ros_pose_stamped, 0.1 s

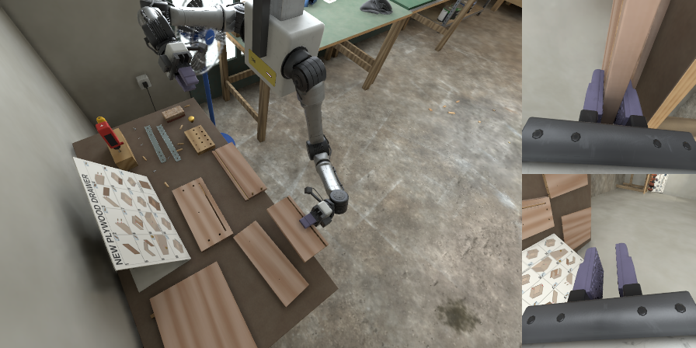R 477 171 1230, -3 90 -43, -28 40 87, 19. L 320 630 857, 100 -3 -1, -1 0 -100, 15. Base. Camera 664 775 1700, -33 -41 -85, -82 57 5
right_pose: {position: {x: 0.4771, y: 0.1706, z: 1.2304}, orientation: {x: -0.126, y: 0.835, z: 0.532, w: 0.061}}
right_gripper: {position: 0.0186}
left_pose: {position: {x: 0.3202, y: 0.6295, z: 0.8575}, orientation: {x: -0.494, y: 0.509, z: -0.506, w: 0.491}}
left_gripper: {position: 0.0149}
base: {forward: 0.0000, left: 0.0000, turn_left: 0.000}

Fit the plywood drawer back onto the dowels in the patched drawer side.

right_pose: {position: {x: 0.4772, y: 0.1710, z: 1.2306}, orientation: {x: -0.126, y: 0.835, z: 0.532, w: 0.062}}
left_pose: {position: {x: 0.3198, y: 0.6302, z: 0.8583}, orientation: {x: -0.493, y: 0.508, z: -0.507, w: 0.492}}
left_gripper: {position: 0.0002}
base: {forward: -0.0011, left: 0.0000, turn_left: 0.012}
